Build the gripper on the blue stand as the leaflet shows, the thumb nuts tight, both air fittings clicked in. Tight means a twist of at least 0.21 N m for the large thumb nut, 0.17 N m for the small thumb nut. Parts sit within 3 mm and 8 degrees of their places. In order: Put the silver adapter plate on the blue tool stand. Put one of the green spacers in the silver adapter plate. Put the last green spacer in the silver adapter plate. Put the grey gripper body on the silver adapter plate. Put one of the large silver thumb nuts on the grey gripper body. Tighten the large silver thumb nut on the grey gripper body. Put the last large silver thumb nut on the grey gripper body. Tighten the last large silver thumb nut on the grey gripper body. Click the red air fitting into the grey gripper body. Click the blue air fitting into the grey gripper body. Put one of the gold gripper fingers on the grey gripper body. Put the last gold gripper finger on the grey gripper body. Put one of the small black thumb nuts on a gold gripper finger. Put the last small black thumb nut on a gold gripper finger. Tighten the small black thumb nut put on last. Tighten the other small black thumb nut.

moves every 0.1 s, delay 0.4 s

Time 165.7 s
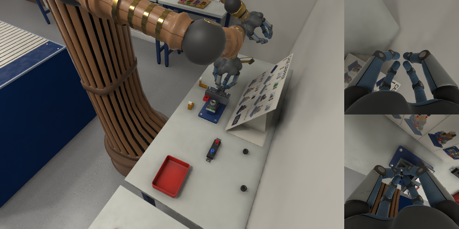C551 R564681446500600500433500425015t500483678i517500679m500517679r483500679e515569364 L631653514579561491533470590019t500519679i520500679m500481679r481500679e539588615

R499504499500549499500e496514498
R499505499500549499500r500499501e497514500
R499504499500549500500e496514499
R499504499500549500500i500501500m498500501r499498501
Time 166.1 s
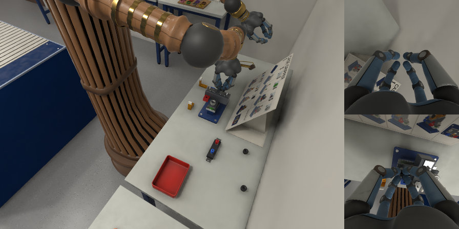C551 R564681446499600500404499471014t500483678i517499679m501517678r483501678e513573363 L631653514579561491533470590019t500519679i520500679m500481679r481500679e539588615

R499505499499549500500m497500501
R499505499499549499500e496517501
R499505499499549499500e496515501
R499505499499549500500m496501501r498499501e496516502
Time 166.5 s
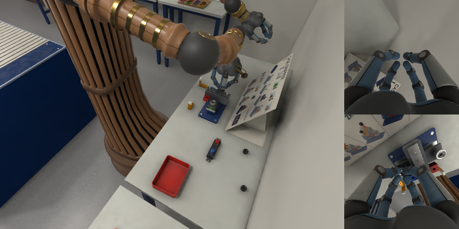C551 R564681446499600501409499542014t500483678i517500679m501517679r484501679e511578361 L631653514579561491533470590019t500519679i520500679m500481679r481500679e539588615

R500505499500549500500e495518502
R499505499500549500500m496502501r497499501e494519501
R499504499499550499500i498502499e494519502
R499504499499551500500r497500502e494520503
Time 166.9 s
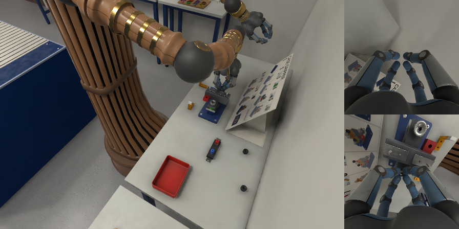C551 R564681446500600500460500592013t500483678i518500679m501516679r484500678e509584361 L631653514579561491533470590019t500519679i520500679m500481679r481500679e539588615

R500504499499551500500t500500501m496503502r497501502e494519503
R499504498499551500500e493521503
R499504498500551500500e492522504
R499504499500551500500r496501502e492522505
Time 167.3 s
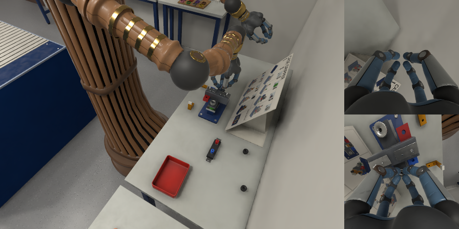C551 R564681446500600500532500595013t500483678i517500679m500516678r484498678e507591361 L631653514579561491533470590019t500519679i520500679m500481679r481500679e539588615

R499504499499551499500m500501500e492522506
R499504499499552499500i498502500m501501500e491523506
R499504499500552500500m502500500r495501503e491523507
R499504499500551500500e490524507
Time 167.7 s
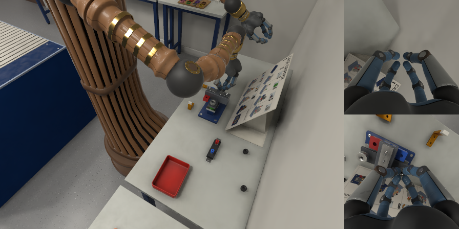C551 R564681446499600500588500547015t500483679i517500679m497518680r484499678e503599362 L631653514579561491533470590019t500519679i520500679m500481679r481500679e539588615

R499504499500551499500m502499499e490524509
R499505499500552499500r495501502e489525510
R499505499500553500500m501499499e488525512
R499505499500554500500t500500499i500502500e488526513
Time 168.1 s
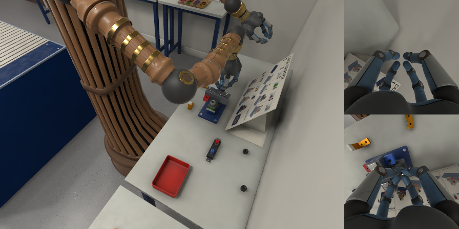C551 R564681446499600500596501473016t500483679i516500679m498519680r484500679e500608364 L631653514579561491533470590019t500519679i520500679m500481679r481500679e539588615

R499505499499554499500e488526514
R498504499499553499500i501501501e488525515
R498504499500551499500i502501501e488523516
R499504499500534499500r497500503
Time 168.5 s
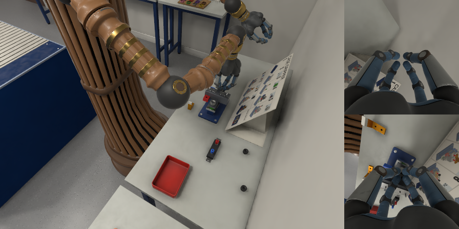C551 R564681446499600500550501413015t500483679i515500678m500517679r483500679e495618368 L631653514579561491533470590019t500519679i520500679m500481679r481500679e539588615

Rt500500501i503501501r497499503
R499504500499503500500m500499500
Ri503501501
R499505499500501499500r496498503
